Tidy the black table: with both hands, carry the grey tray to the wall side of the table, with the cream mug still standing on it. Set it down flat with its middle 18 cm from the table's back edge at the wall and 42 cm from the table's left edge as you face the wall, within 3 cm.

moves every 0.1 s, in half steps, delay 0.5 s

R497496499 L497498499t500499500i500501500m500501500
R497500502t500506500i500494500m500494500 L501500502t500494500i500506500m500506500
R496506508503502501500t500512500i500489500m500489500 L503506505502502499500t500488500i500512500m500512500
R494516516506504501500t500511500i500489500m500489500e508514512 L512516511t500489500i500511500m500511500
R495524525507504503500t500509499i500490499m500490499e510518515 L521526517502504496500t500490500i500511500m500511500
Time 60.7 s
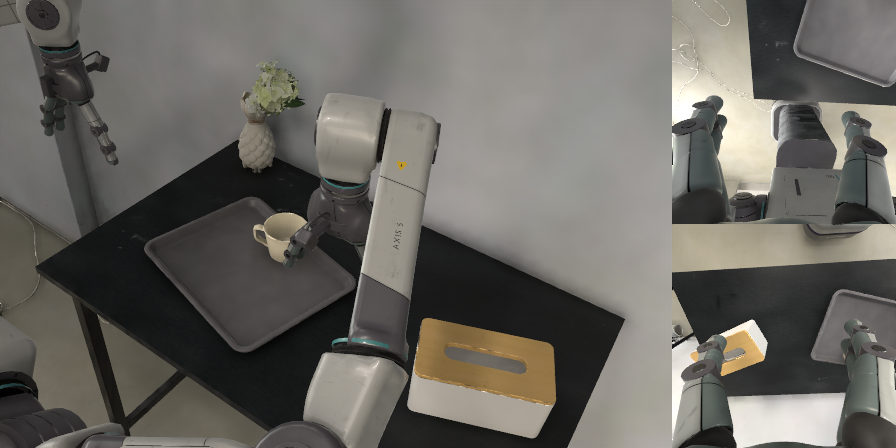C540 R511659404500600500418500557126t500425646i512574647m488574647e503642320 L401659480500600500582500443126t500575645i512426647m488426647e310625484

R495534535509506503500t500507500i500489500m500489500 L530536526503506493500t500493500i500511500m500511500
R492542545512508504500t500506500i500489500m500489500 L537544533503506493500t500495500i500511500m500511500
R491552550514508503500t500506500i500488500m500488500 L544552535505506494500t500495500i500511500m500511500
R491558557517510503500t500506500i500489500m500489500 L549560539505508494500t500494500i500511500m500511500
R492562559518512505500t500507500i500489500m500489500 L551564542506510491500t500492500i500511500m500511500
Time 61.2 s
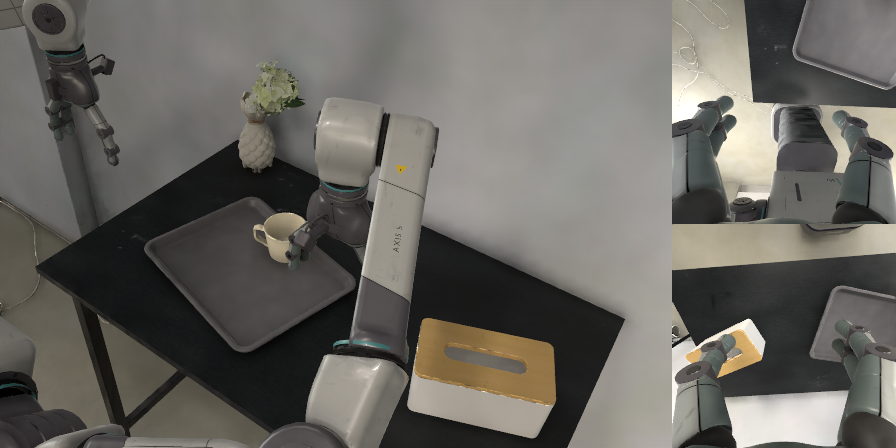C540 R510662407499600502419498558108t500437646i512562647m488562647e504643320 L404661481500600501582500442108t500563646i512438647m488438647e312626484

R490566563518512505500t500508500i500488500m500488500 L552568544506510491500t500491500i500511500m500511500e536526514
R490570563518512505500t500509500i500488500m500488500 L555570545506510491500t500491500i500512500m500512500
R488572564521512505500t500509500i500489500m500489500 L556572546506510491500t500491500i500511500m500511500
R490572563521510505500t500509500i500495500m500495500e506514523 L555574545506510491500t500492500i500505500m500505500
R490570563518510505500t500509500i500496500m500496500 L554572543505508489500t500491500i500504500m500504500
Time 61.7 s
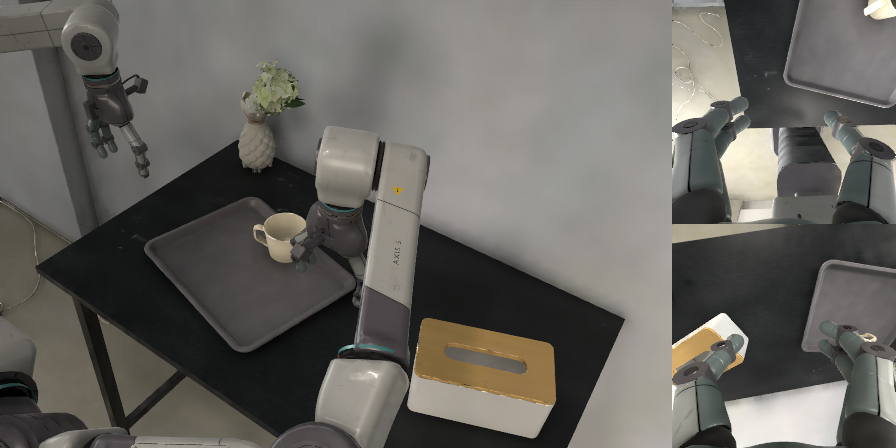C540 R509676420497599514424488564082t500446646i512545647m488545647e506648323 L416675491506600504578498437082t500554646i512455647m488455647e318631488

R491566557517510503500t500512500 L550570541506508491500t500489500
R490564553517510503500t500503499i500495499m500495499 L546566539506508491500t500494499i500507499m500507499
R492560545515508504500t500510498i500490498m500490498 L539560532504508492500i500501500m500501500e537530504
R495554538512508504500t500501500i500499500m500499500 L531554527503506493500t500497499i500501499m500501499e534530503
R495544528508506502500t500508499i500497500m500497500 L524544520504504495500t500497500i500498500m500498500
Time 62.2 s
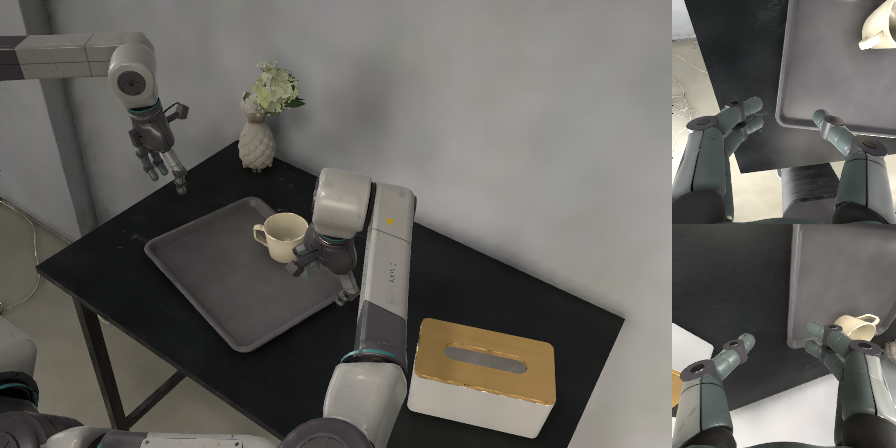C540 R507695438494595530431475568055t500459646i512531647m488531647e508653326 L431695503513599507571496430055t500541646i512468647m488468647e328639491

R494538519506504501500t500500501i500505501m500505501 L514540513
R495528511504502499500 L507528507
R498518504 L501518502
R499506498 L497508499
hold
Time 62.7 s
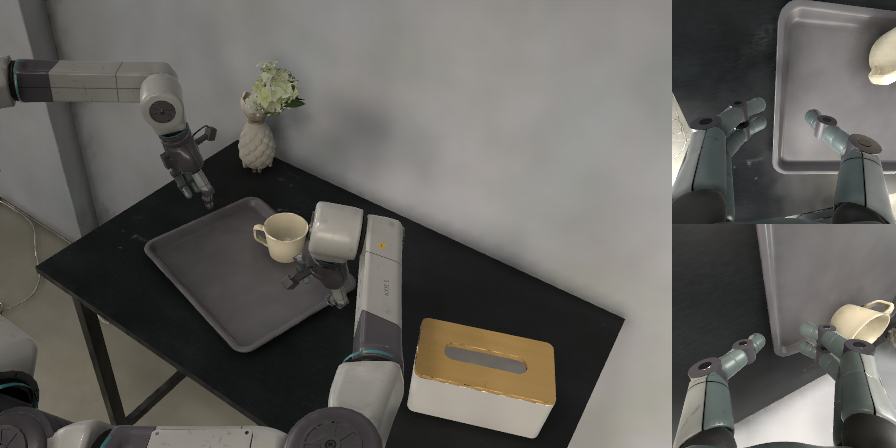C540 R506711450494591541438464570038t500470645i512525646m488525646e509656331 L443712512520598509566494425043t500532645i512472646m488472646e337647493

hold
hold
hold
hold
R494494499 L496494498
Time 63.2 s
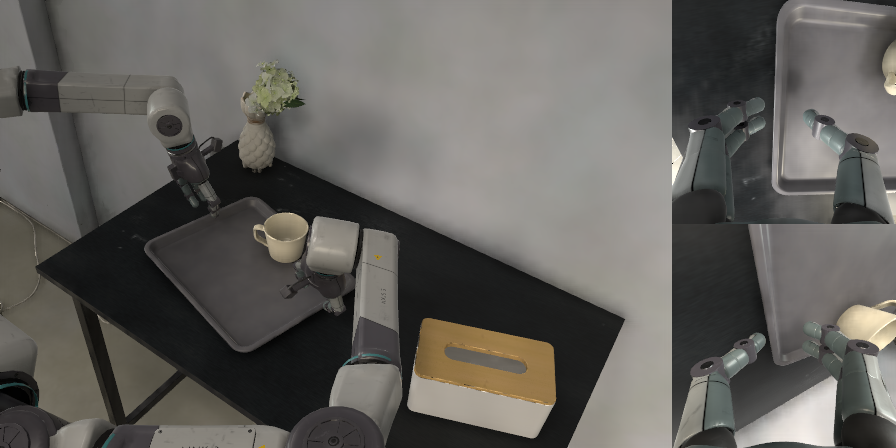C540 R506718452495590543439463570041t500470646i512529647m488529647e510659332 L445718513520597510566494425042t500530645i512471646m488471646e339651493

hold
L496494498
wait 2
R495502496t500503500i500497500m500497500 L494502499t500498500i500503500m500503500
R492508496t500506500i500495500m500495500 L492510498502502499500t500495500i500505500m500505500
R491516494i500495500m500495500 L491520497
R492522496t500506500i500495500m500495500 L491524497t500495500i500505500m500505500
R493528497t500506500i500495500m500495500 L494526499t500495500i500505500m500505500
R497528499t500506500i500495500m500495500 L497526499t500495500i500505500m500505500
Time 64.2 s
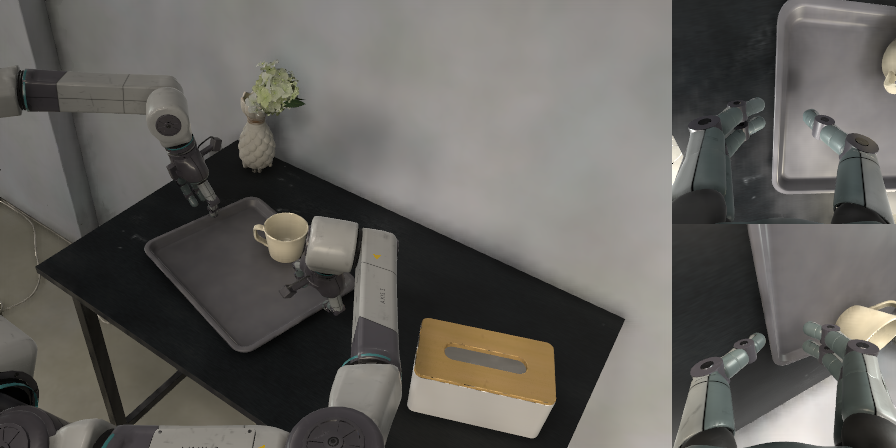C540 R505717452495590543439463570041t500470646i512529647m488529647e510658332 L444717513520597510566494425042t500530645i512471646m488471646e339651493

R497520499t500506500i500495500m500495500 L499522498t500495500i500505500m500505500
R497512499t500500499i500495500m500495500 L497514499t500495500i500505500m500505500
Rt500499500i500495500m500495500 L497504499t500496500i500505500m500505500
R497500499i500495500m500495500 Lt500496500i500505500m500505500
R497500499i500495500m500495500 Lt500496500i500499500m500504500
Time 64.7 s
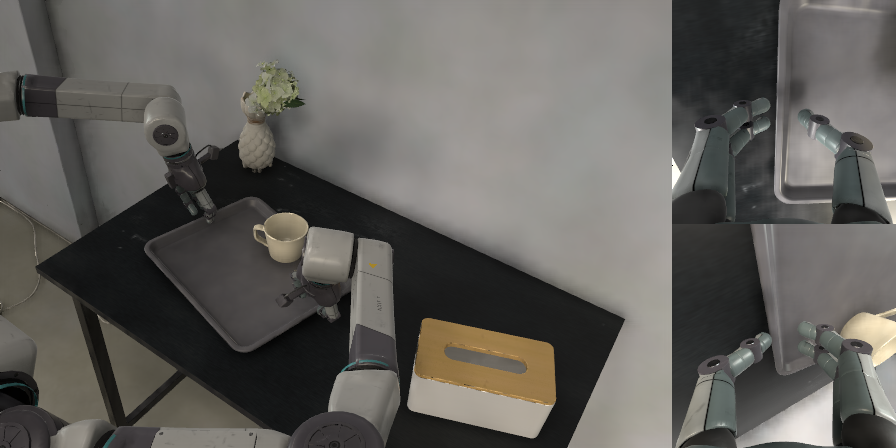C540 R504723452495590543439463570027t500478646i512522647m488522647e510660332 L443723513521597511565494424029t500523645i512477646m488477646e337653494

Ri500495500m500495500 Lt500496500i500499500m500505500
Ri500495500m500495500 Lt500496500m500499500
Ri500495500m500495500 Lt500496500m500499500
Ri500495500m500495500 Lt500496500
Ri500494500m500494500 Lt500496500
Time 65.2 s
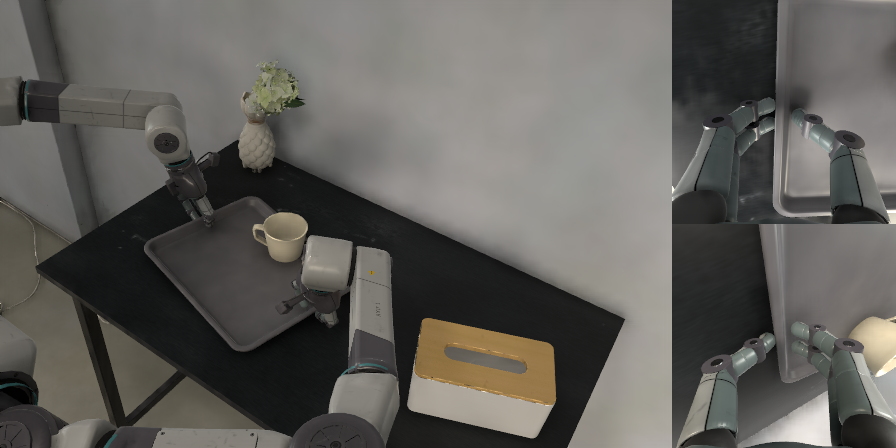C540 R504726452495590544439463570016t500482645i512515647m488515647e510661332 L443727513521597511565494424015t500516645i512483647m488484646e338654494

Rt500508497i500494497m500494497 Lt500497499i500504499m500503500
Rt500517493i500488493m500489493 Lt500489494i500511496m500510496
Rt500524488i500483490m500484490 Lt500481489i500518493m500517493
Rt500522489i500484491 Lt500479487i500519492m500518492
Ri500483492 Lm500517493
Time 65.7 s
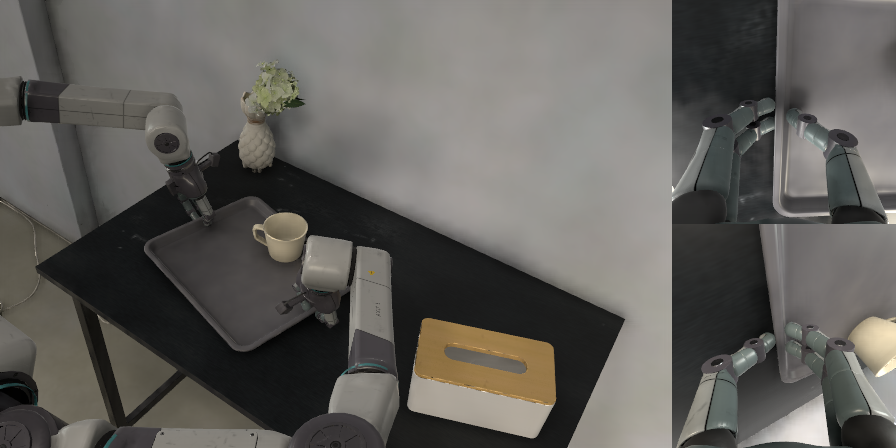C540 R504726452495590543439463570009t500482645i512509647m488508647e510661332 L443727513521597511565494424010t500511645i512482647m488485646e338655494

Rt500516493i500487494m500488495 Lt500480489
R499490498t500515494i500489495m500490496 L497490499
R499480498 L497480499i500519492
R497464499m500489495 L497464499500500500500
R496452498t500517493i500486494m500487494e498482504 L496452498
R496450498t500520491i500484492m500487494 L496450498
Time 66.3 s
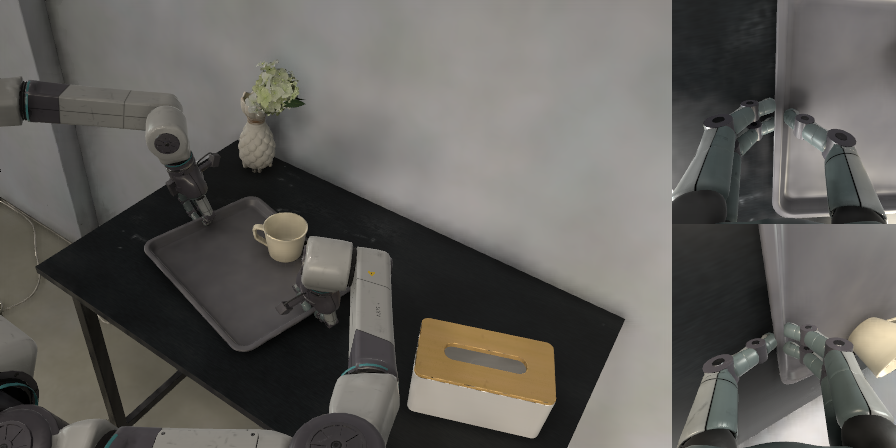C540 R504727452495590544439462570005t500485644i512507646m488506645e510661332 L443727513521597510565494424005t500508644i512484646m488487645e338655494

R496458501t500519490i500482491m500489494 L498460497
R498480501t500514493m500489495 L497478499
R498492501t500493505i500505504m500505504 Lt500484491i500520492
Rt500496505i500505504m500505504
Rt500498503
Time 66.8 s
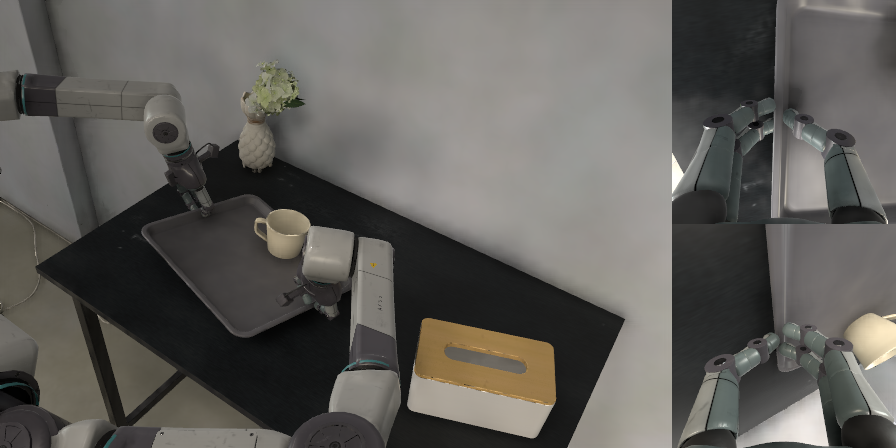C540 R504720451495590544439462570000t500492642i512501644m488499643e510660331 L443720513521597510565494425003t500507644i512484646m488489645e337653494

Rt500503501
R497496499501496497500t500497500i500508500m500508500
R497498499500488493500t500491500i500514500m500514500 L497500499t500486493i500520491
R497498499498474487500t500485500i500518500m500518500 L497506499
R498498501497454475500t500483500i500519500m500519500 L497512499
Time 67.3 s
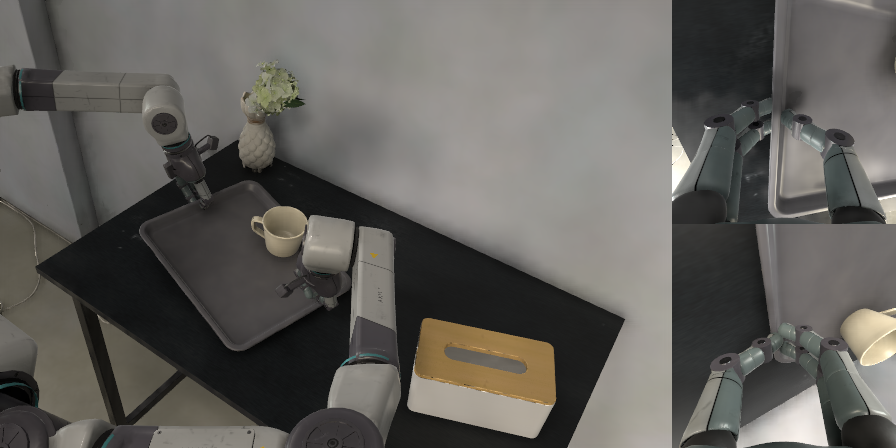C540 R504716452495590543439463570000t500490645i512503646m488503646e510658332 L443717513521597510565493425000t500504642i512484646m488489645e337651494

R498498501498434465500t500487500i500514500m500514500 L497514499
R498498501498418458500 L496518498
R499496503495404455500e500492532 L496520498
R498498504491400452500 L497522499
R498498504491396452500 L497522499t500487493i500521490m500515493
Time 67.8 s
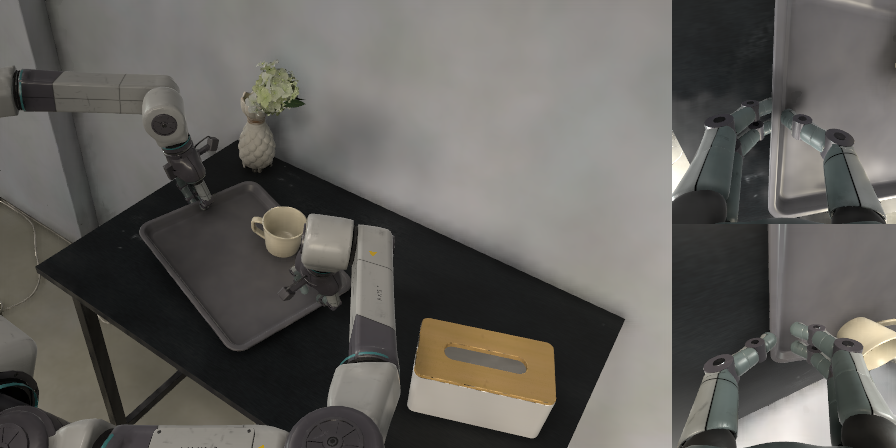C540 R504716452495591542427468561020t500480646i512518646m488518646e510658332 L443718513521597510565493425000t500504642i512484646m488489645e337651494

R498500504490396454500 L499518498
R499498503486396456500e498490536 L499514498
R499498503485394457500 L498510497
R501498504484394460500 L496506498
R498498504484394463500e496494537 L497498499504500502500t500488495i500523489m500517492
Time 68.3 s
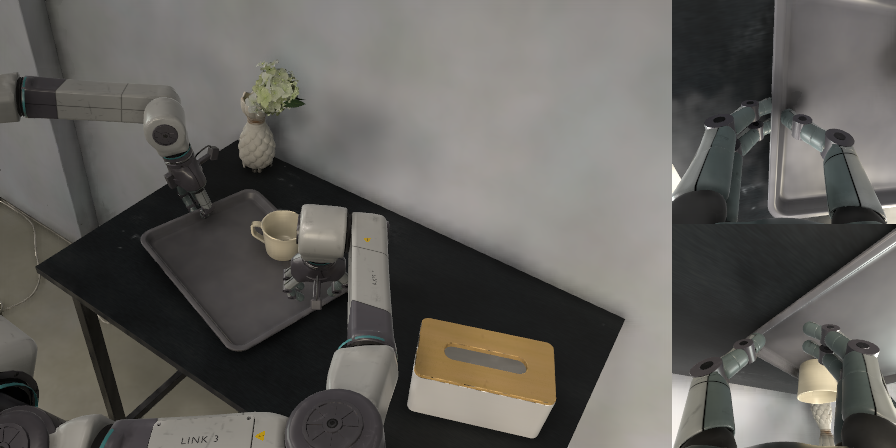C540 R504717453500594535401505487041t500470646i512529646m488529646e510657337 L443724513521597510565493425001t500504642i512484647m488488645e337654494

R498498504483396465500
R499498503483392468500
R499500503482400471500e496496529
R499498503483410475500
R498496501487428482500
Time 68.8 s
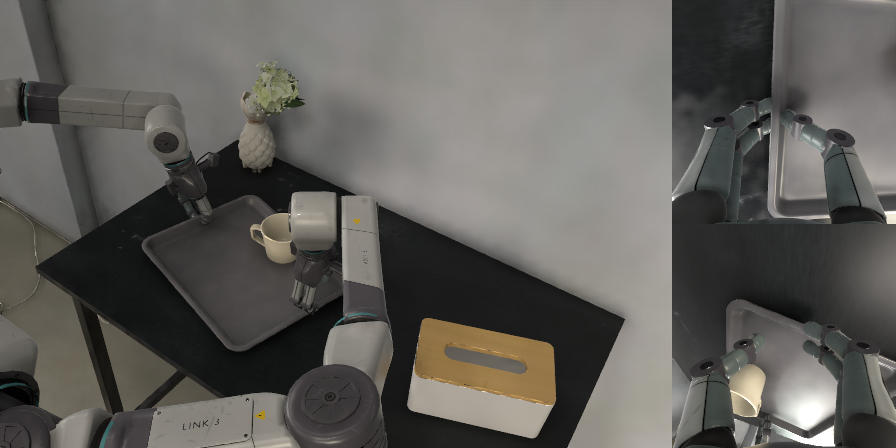C540 R505717454506596526461526412042t500470646i512529646m488529646e509655343 L443727513522597509565493425001t500504642i512484647m488488646e337656495

R497498499492452488500
R497498499494472492500
hold
hold
Lt500489495i500523488
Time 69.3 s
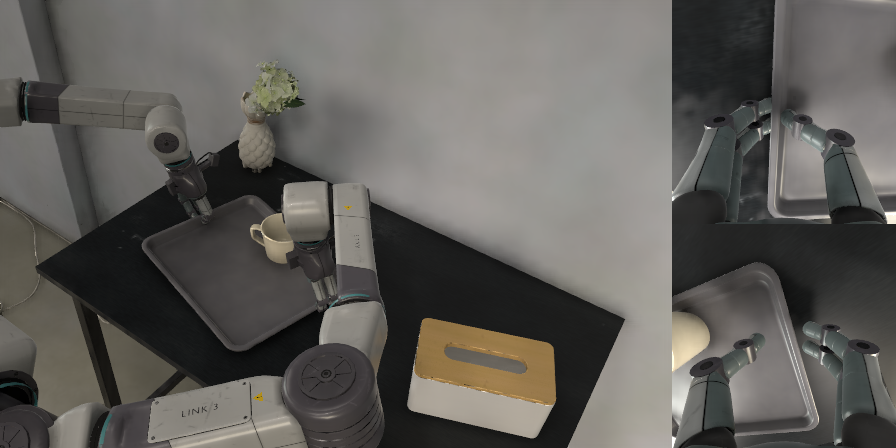C540 R505718454512598519550510414042t500470646i512529646m488529646e508653349 L443727513521597510565493425001t500504642i512484647m488488646e337655495

hold
R499498498t500505500i500496500m500496500
R495504496i500495500
R494512495t500505500m500495500 L497498499504502502500
R492520496t500505500i500495500m500496500 Lt500490496m500517491
R493524497t500505500i500495500m500496500e500504510
R495528496t500505500m500496500 L497498499503502501500
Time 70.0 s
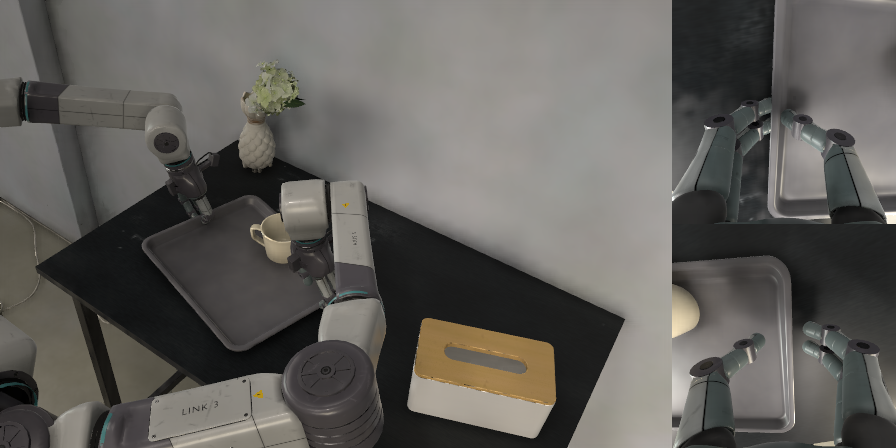C540 R505718455513598517565505424042t500470646i512529646m488529646e508653350 L443727513521597510565493425001t500504642i512484647m488488646e337655495

R496524498t500505500i500495500m500496500
R497518499t500505500i500496500m500496500 Li500524487
R497510499t500505500i500495500m500496500
Rt500505500i500495500m500496500
Rt500505500i500501500m500496500
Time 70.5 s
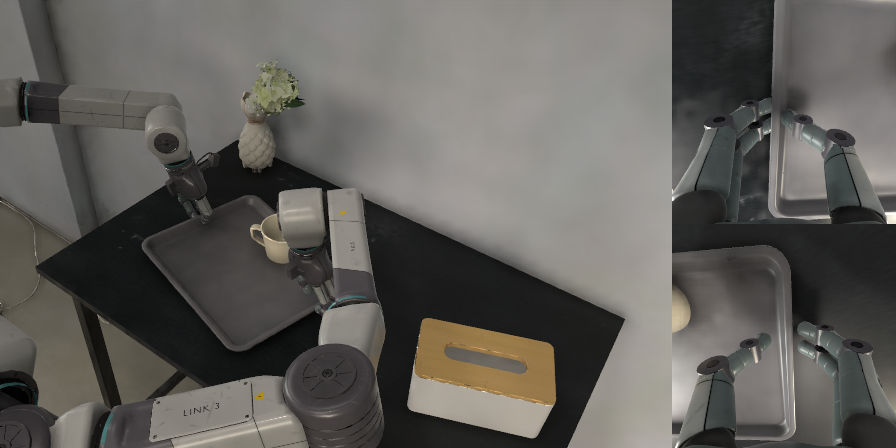C540 R504723454513598517564505424028t500478646i512522646m488523646e509654350 L443727513521597510565494424002t500505642i512484647m488488646e337655495

Rt500505500i500501500m500496501 Lt500490497
Rt500505500m500496501 L499496498
Rt500501500i500499500m500501500
Rt500507497i500493498m500495498
Rt500515492i500486495m500487495
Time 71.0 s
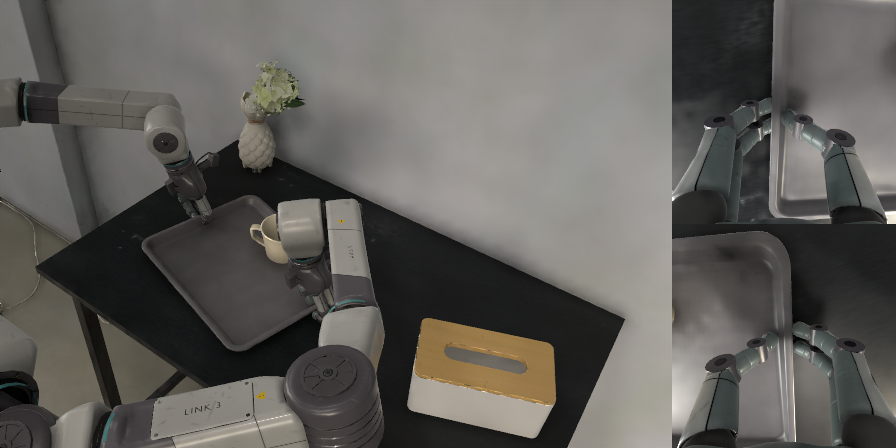C540 R504727454513598517564505424014t500485646i512517647m488517646e509656351 L443727513522597510565493424002t500505642i512484647m488489645e337656495

Rt500522487i500481492m500481492
hold
Rt500521488i500481492
Rt500520489
Lt500491497i500525486m500518491
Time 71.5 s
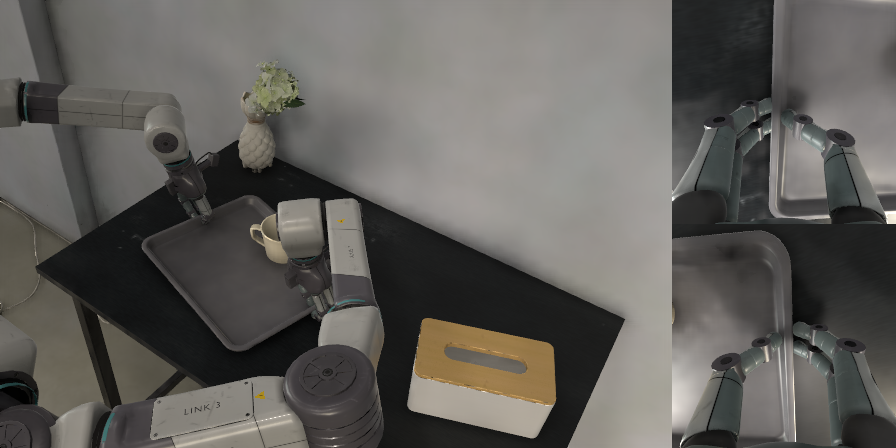C540 R504727454513598517565505424009t500490646i512517647m488515646e509656351 L443727513522597510565493424002t500505642i512484647m488488646e337656495

hold
R497494499 L497494499
R497488499 L497488499
R499476498 L499476498
R499458498 L498462497
R497450499 L496454498
R497450499 L496454498
R497462499 L497468499
L497482499503502505500
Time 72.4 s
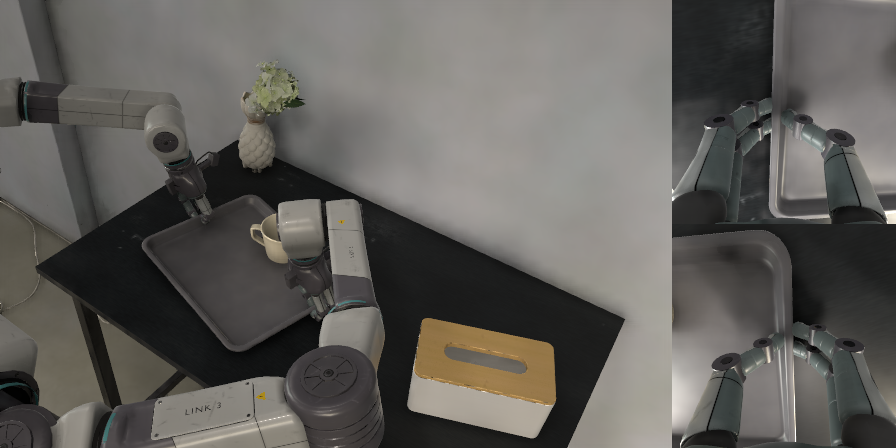C540 R504727454513598517565505424005t500492644i512516646m488513646e509656350 L443726513522597510564493424002t500505642i512484647m488488646e337655495

R497492499
L499496498504500502500
hold
Li500526485m500518490
R500490500 L500494500
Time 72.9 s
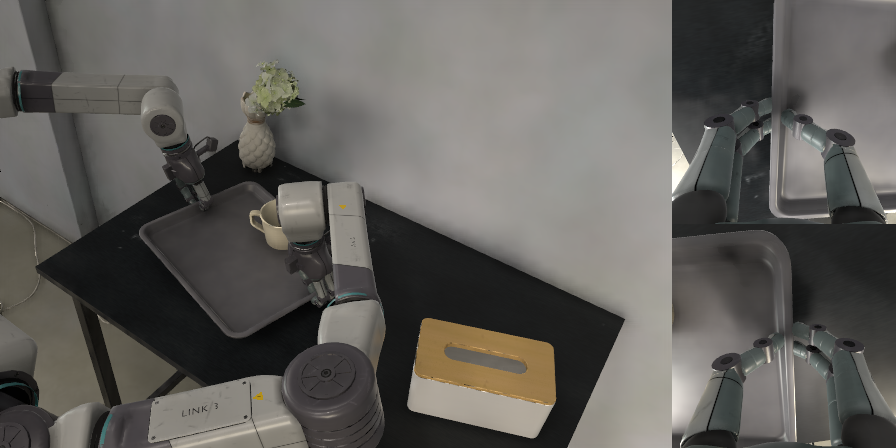C540 R504717454513598518564506424005t500492644i512516646m488513646e508653349 L443717512522597510564493424002t500505642i512484647m488488646e336652494

R509484506500498500500t500519490m500482492 L507488503504500502500
R526480516500494500500 L516482506504496502500
R547480529497492499500 L530482511502492503500
R564484541497490499500e491500550 L543486516502490503500
R576490550500488500500e489502554 L552492520504488502500
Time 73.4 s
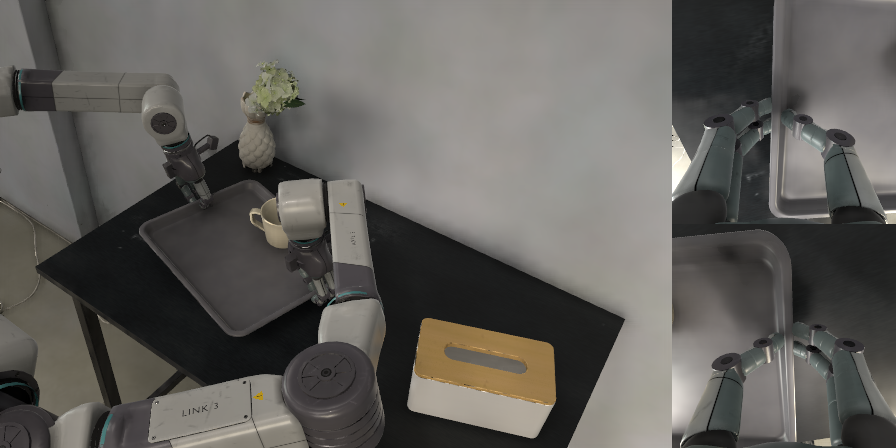C540 R504717454513598518564505424005t500492644i512516646m488513646e508653349 L443716513521597510565494424002t500505642i512484647m488488646e337651494

R581490554502486499500 L555494520506488501500
R584492554501486497500 L557496519504488502500
R582494555501486497500 L558498521504486502500
R582500555499486498500 L558504521504486502500
R578508553499486498500 L554512518504488502500
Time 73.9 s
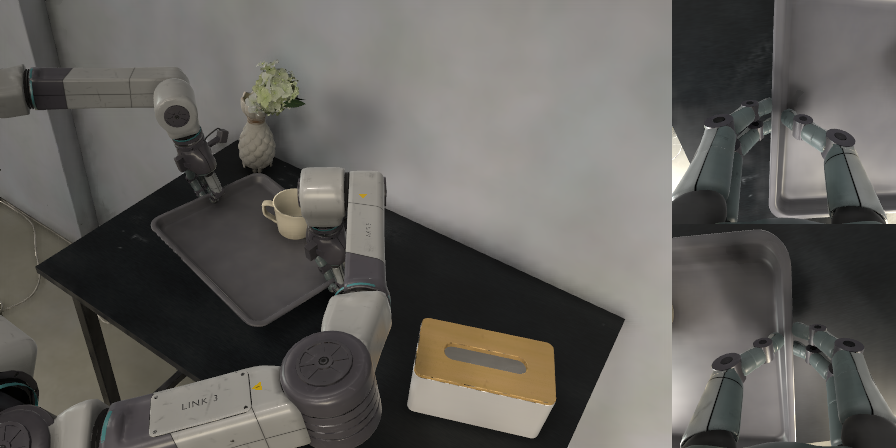C540 R514714460511598517568505427005t500492644i512516646m488513646e508653355 L449713515520597510568493427002t500505642i512484647m488488646e344651492

R566518547501488497500 L547520516506490501500
R552522537502490499500 L538526513506490501500
R534528525501492497500 L525530507
R520534515501494497500 L514536503504496502500
R507532507 L504536499
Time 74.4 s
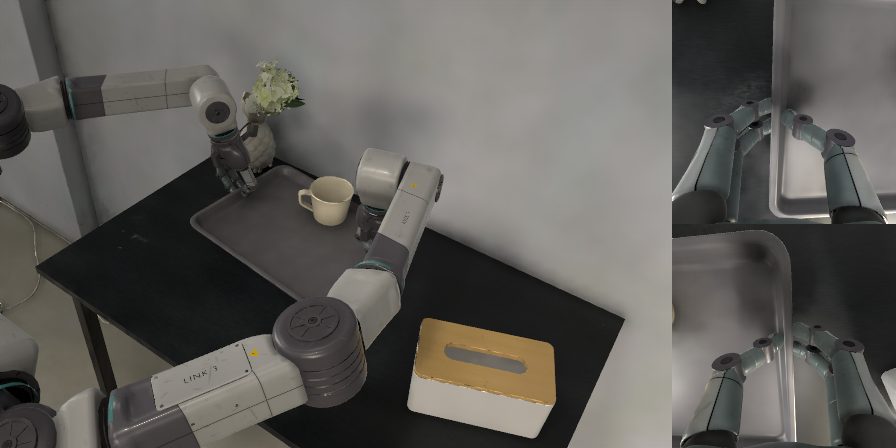C540 R536714474509598519577505436005t500492644i512515646m488513646e503657372 L465714521519597513577494437002t500505642i512484647m488488646e364656484

R497526499 L495530496
R491516494 L491518494
R489508491 L488510494
L490504492
R489496491
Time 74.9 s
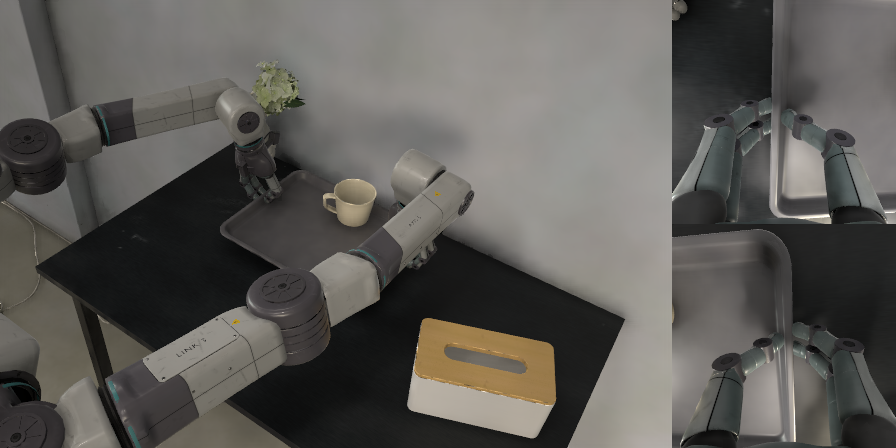C540 R550722484507598520582506443005t500492644i512516646m488513646e492667393 L476721525518597515582493443002t500505642i512484647m488488646e380665473

L488498494
hold
hold
R489496491497500495500t500516492i500483493m500484493 Lt500492498i500521490m500516492
R489498491494500492500t500507497i500493498m500493498 L491498494501500502500t500497499i500510496m500507497
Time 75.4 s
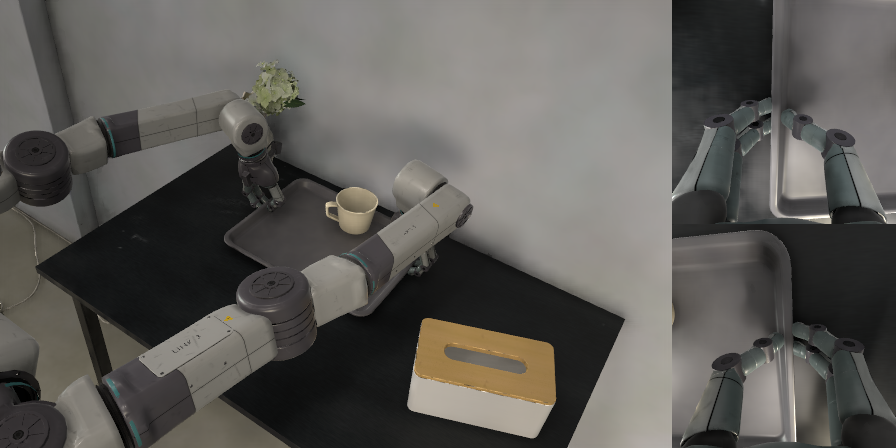C540 R551727485507598520582506443005t500492644i512516646m488513646e489671397 L477727525518597515582493443002t500505642i512484647m488488646e382669471

R490498492495500493500t500499500i500501500m500501500 Lt500501500i500499500m500499500
Rt500499500 L490498492501500502500
R492498491499500498500t500499500i500501500m500501500 Lt500502501i500499500m500499500
R492496491t500498500i500501500m500502500 Lt500503501i500499500m500498500
R493494493t500495500i500504500m500504500 L492494496t500507501i500496499m500495500
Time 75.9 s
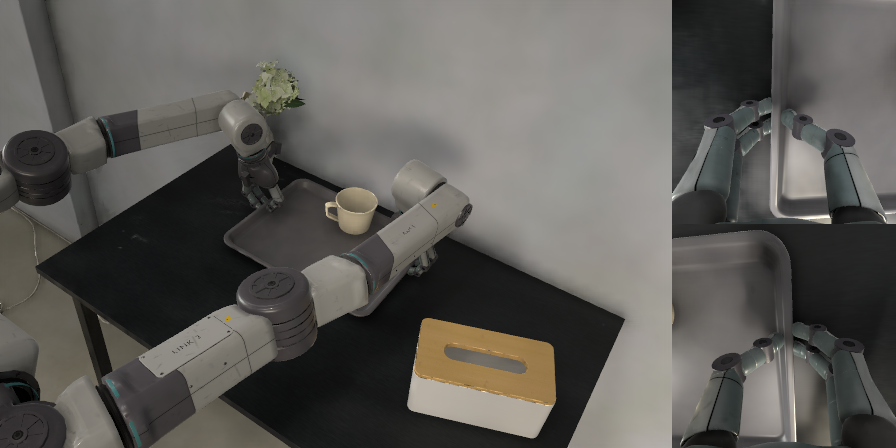C540 R551727485508598519582504443005t500492644i512516646m488513646e490670396 L477727525518597515582493443002t500505642i512483647m488488645e382669472

R493488493t500484500i500510500m500512500 L489488495t500519503i500490499m500487501
R488470486t500480501i500515500m500519500 L486470490t500527502i500485499m500480500
R484448477t500479501i500518500m500522500 L481448484t500524502i500484500m500474500
R473428465t500485500i500514500m500514500 L473432468t500516501i500488500m500485500
R464422452i500507500m500505500 L465424453i500495500m500494500
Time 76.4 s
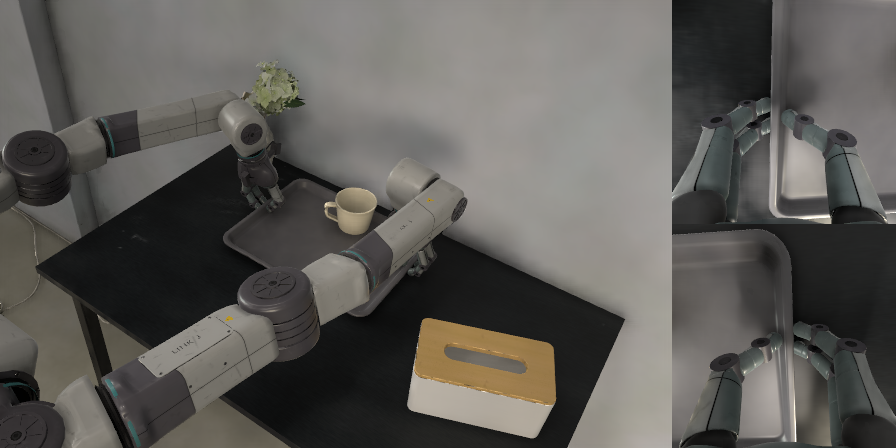C540 R551727484511598517582501443010t500489645i512518647m488515646e490669396 L477727525518597515582493443005t500506642i512480648m488486646e382669472

R459426441t500496500i500501500 L457426442m500501500e440438529
R454436437 L454436437
R459452444 L457452445
R467468455 L468468457
R481484476 L481484476
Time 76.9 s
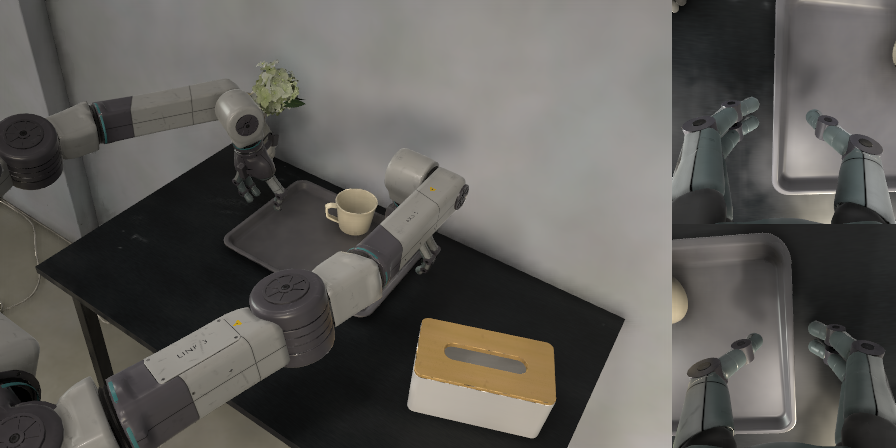C540 R549719481512598517582500443055t500465646i512537647m488538647e496663387 L474718522518597515582494443056t500535645i512463647m488461646e375661477

R492492491e498498504
Re495496513
hold
hold
hold
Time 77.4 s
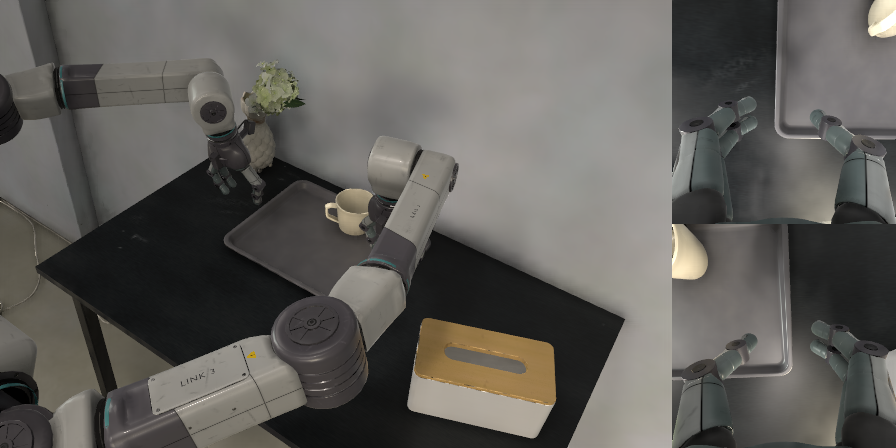C540 R539704467512598518582500443060t500461646i512538647m488538647e505653366 L464704508518597516582494443059t500538646i512462647m488462646e360646484

L496496498
hold
hold
hold
hold
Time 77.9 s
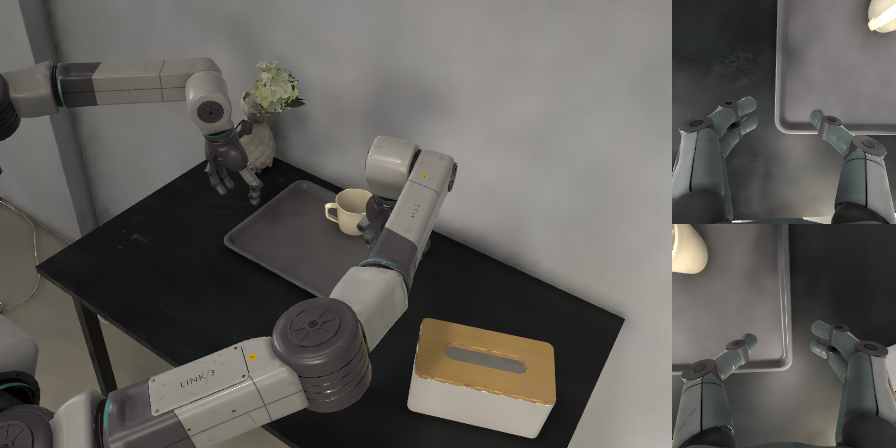C540 R538704466511598517582500443060t500461646i512538647m488538647e505652365 L464704507518597515582494443059t500538646i512462647m488462646e359646484

hold
hold
hold
hold
hold
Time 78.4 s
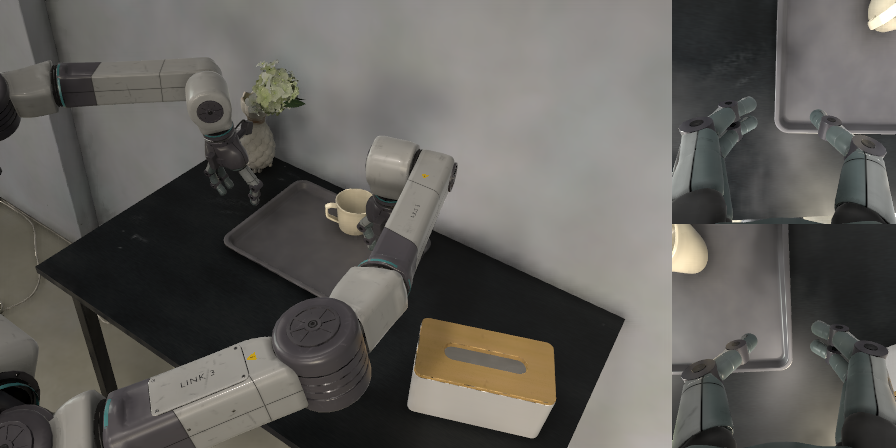C540 R538704466511598517582500443060t500461646i512538647m488538647e505652365 L464704507518597515582494443059t500538646i512462647m488462646e359646484

hold
hold
hold
hold
hold
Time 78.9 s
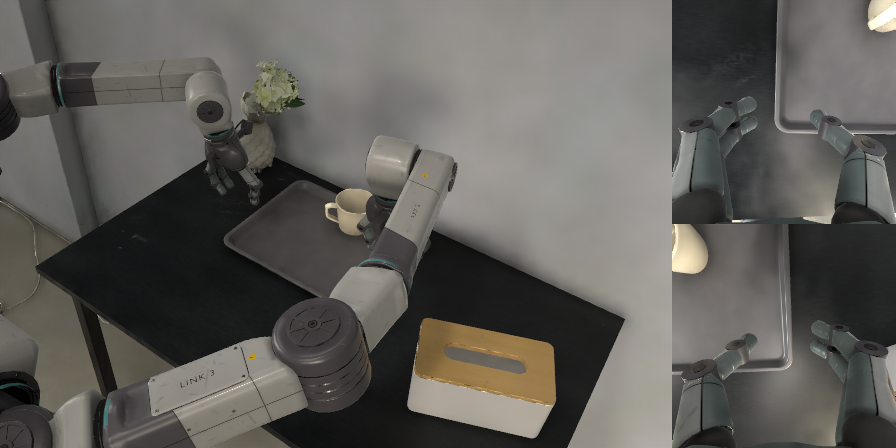C540 R538704466511598517582500443060t500461646i512538647m488538647e505652365 L464704507518597515582494443059t500538646i512462647m488462646e359646484

done
